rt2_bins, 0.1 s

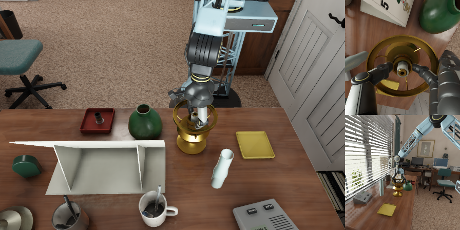R 721 -178 163, 1 -1 -100, -95 -32 0, 45, tips 0 -35 176, 30 104 173, 0 33 177, -30 95 176. Camera 1240 -246 754, -66 -2 -75, -4 100 1

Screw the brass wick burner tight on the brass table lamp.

0 128 128 129 128 128 128 178 128 128 128 128 128 128 128 129 127 128 128 128
